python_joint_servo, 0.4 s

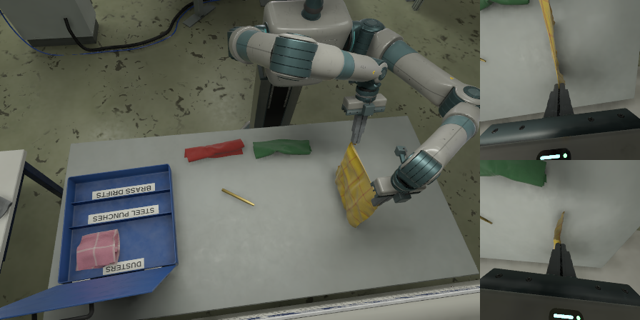R joints 128 -5 -103 117 94 -70 -58, 445 138 1143, 42 4 -91, 0 100 4, 2. L joints 101 24 -88 80 98 -100 -124, 683 137 1144, 0 3 -100, 0 100 3, 2. Torso joints 758. Base. Camera 939 -376 2045, -45 8 -89, 12 99 4
right.servo_j([2.237, -0.093, -1.795, 2.046, 1.644, -1.217, -1.015])
right.gripper.move(0.002)
left.servo_j([1.764, 0.421, -1.532, 1.388, 1.704, -1.745, -2.163])
left.gripper.move(0.002)
torso.move(0.758)
base.move(0.000, 0.000, 0.000)

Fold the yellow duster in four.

right.servo_j([2.202, -0.028, -1.850, 2.167, 1.543, -1.176, -0.926])
right.gripper.move(0.000)
left.servo_j([1.731, 0.340, -1.555, 1.365, 1.668, -1.730, -2.112])
left.gripper.move(0.000)
